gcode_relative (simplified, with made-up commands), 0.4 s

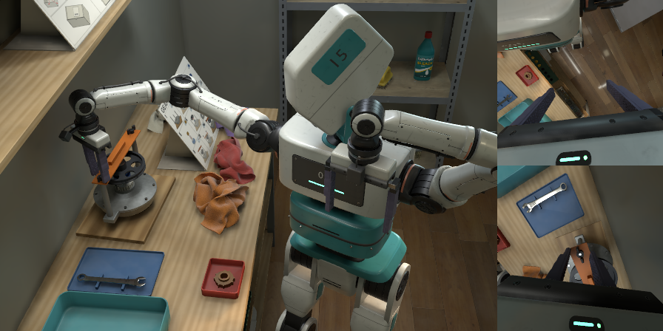R 293 -697 247, 0 0 -100, -14 -99 0, 47. L 272 139 447, 0 0 -100, 0 100 0, 128. Base. Camera 1190 489 1330, -65 -46 -61, -55 84 -4

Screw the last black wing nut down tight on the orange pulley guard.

T1 G91 G1 X-13.4 Y14.6 Z49.4 A-0.2 B-0.1 C4.1 S84.9
